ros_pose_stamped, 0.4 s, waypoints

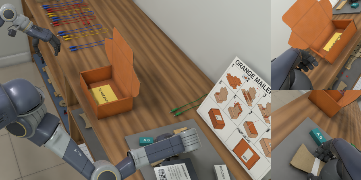R 470 -459 826, 0 0 -100, 44 90 0, 40, tips 15 24 123, 21 77 125, 4 81 124, -13 88 122, -27 88 110. L 500 203 982, 9 -11 -99, -62 77 -14, 57, tips 15 -10 124, 21 -83 125, 4 -82 125, -12 -84 122, -27 -85 109. Base. Camera -314 -895 1925, 61 45 -65, 62 -78 4
right_pose: {position: {x: 0.4700, y: -0.4590, z: 0.8262}, orientation: {x: -0.224, y: -0.975, z: -0.001, w: 0.001}}
right_gripper: {position: 0.0399}
right_thumb: {thumb_x: 0.0154, thumb_y: 0.0241, thumb_z: 0.1235}
right_index: {index_x: 0.0212, index_y: 0.0774, index_z: 0.1252}
right_middle: {middle_x: 0.0044, middle_y: 0.0807, middle_z: 0.1244}
right_ring: {ring_x: -0.0126, ring_y: 0.0883, ring_z: 0.1219}
right_little: {little_x: -0.0271, little_y: 0.0879, little_z: 0.1096}
left_pose: {position: {x: 0.5000, y: 0.2032, z: 0.9818}, orientation: {x: -0.334, y: 0.940, z: -0.067, w: 0.025}}
left_gripper: {position: 0.0573}
left_thumb: {thumb_x: 0.0153, thumb_y: -0.0103, thumb_z: 0.1241}
left_index: {index_x: 0.0212, index_y: -0.0827, index_z: 0.1251}
left_middle: {middle_x: 0.0038, middle_y: -0.0825, middle_z: 0.1250}
left_ring: {ring_x: -0.0121, ring_y: -0.0836, ring_z: 0.1217}
left_little: {little_x: -0.0273, little_y: -0.0852, little_z: 0.1094}
base: {forward: 0.0000, left: 0.0000, turn_left: 0.000}

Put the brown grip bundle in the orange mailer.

right_pose: {position: {x: 0.4699, y: -0.4581, z: 0.8248}, orientation: {x: -0.224, y: -0.975, z: -0.002, w: 0.002}}
right_gripper: {position: 0.0772}
right_thumb: {thumb_x: 0.0152, thumb_y: -0.0040, thumb_z: 0.1235}
right_index: {index_x: 0.0212, index_y: 0.0912, index_z: 0.1253}
right_middle: {middle_x: 0.0044, middle_y: 0.0876, middle_z: 0.1255}
right_ring: {ring_x: -0.0127, ring_y: 0.0881, ring_z: 0.1219}
right_little: {little_x: -0.0276, little_y: 0.0898, little_z: 0.1089}
left_pose: {position: {x: 0.5002, y: 0.2037, z: 0.9816}, orientation: {x: -0.334, y: 0.940, z: -0.067, w: 0.024}}
left_gripper: {position: 0.0574}
left_thumb: {thumb_x: 0.0154, thumb_y: -0.0099, thumb_z: 0.1241}
left_index: {index_x: 0.0212, index_y: -0.0831, index_z: 0.1251}
left_middle: {middle_x: 0.0039, middle_y: -0.0824, middle_z: 0.1251}
left_ring: {ring_x: -0.0121, ring_y: -0.0837, ring_z: 0.1216}
left_little: {little_x: -0.0272, little_y: -0.0849, little_z: 0.1093}
base: {forward: 0.0002, left: 0.0001, turn_left: 0.001}
